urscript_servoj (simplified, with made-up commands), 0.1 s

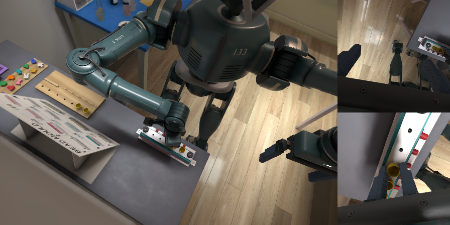R joints 89 25 -99 116 -96 82 155, 352 -48 76, 1 -1 -100, -90 -44 0, 22. L joints 128 49 -98 98 118 -107 51, 416 242 359, 0 1 -100, 0 -100 -1, 110. Torso joints 362. Base. Camera 635 -37 773, -50 -6 -86, -34 93 13
right: servoj([1.5501, 0.4408, -1.7291, 2.0302, -1.6688, 1.4369, 2.7132])
right: rq_move(204)
left: servoj([2.2355, 0.8552, -1.7110, 1.7023, 2.0537, -1.8743, 0.8900])
left: rq_move(0)
set_torso([0.362])
set_base([0.000, 0.000, 0.0000])

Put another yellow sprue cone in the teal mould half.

right: servoj([1.5487, 0.4403, -1.7305, 2.0298, -1.6709, 1.4358, 2.7136])
right: rq_move(169)
set_base([0.000, 0.000, -0.0003])
